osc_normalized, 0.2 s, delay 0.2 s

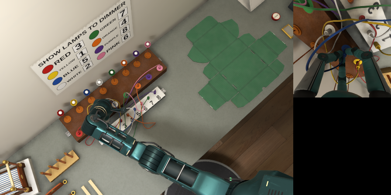R 688 -148 862, 21 -14 -97, 10 99 -12, 4, tips 0 -5 151, 16 9 152, -6 3 151. Base. Camera 352 89 2211, 13 -27 -96, -91 -41 0

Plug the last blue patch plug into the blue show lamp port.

[0.005, -0.004, -0.002, 0.000, 0.000, 0.000, 0.49, 0.000, 0.007, -0.007, -0.013, -0.007, -0.013, 0.013, -0.006, -0.013, 0.000, 0.000, 0.000]
